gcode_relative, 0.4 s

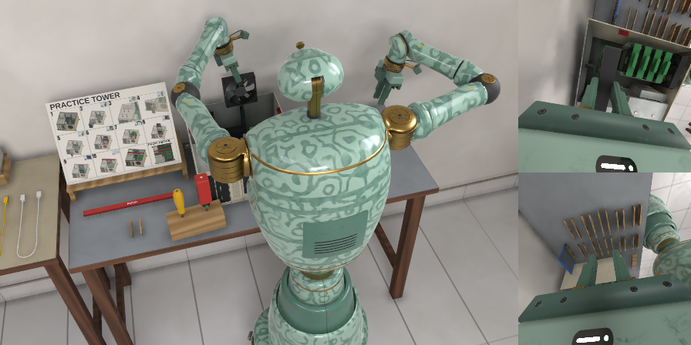R 376 -328 1081, 0 27 -96, -100 -2 -1, 28. L 606 123 1110, 0 -26 -96, -100 -2 0, 24. Base. Camera -1016 329 2238, 70 -11 -70, -21 -98 -6

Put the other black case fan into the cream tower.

T2 G91 G1 X32.3 Y41.4 Z-34.9 A0.1 B-2.1 C-0.1 S0.0
